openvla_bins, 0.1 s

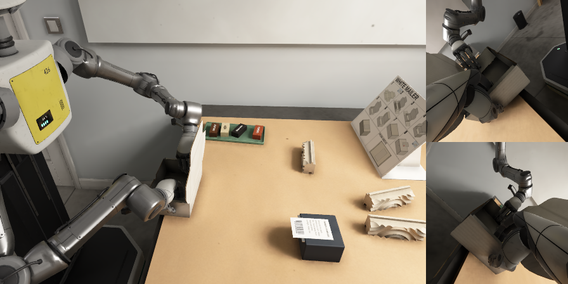R -135 209 1038, 26 61 74, 8 -78 62, 39, tips 14 24 134, 24 80 135, 7 78 135, -11 77 131. L -103 109 1226, 14 85 51, 28 -53 80, 3, tips 17 -42 132, 22 -61 133, 6 -60 134, -11 -58 131. Base. Camera 805, -2 -83 -56

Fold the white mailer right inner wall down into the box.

128 129 129 123 129 130 54 128 129 128 128 128 128 128 128 128 128 127 128 128 128 128 128 128 128 1 128 128 128 128 128 128 128 128 128 128 128 128 128 128 128
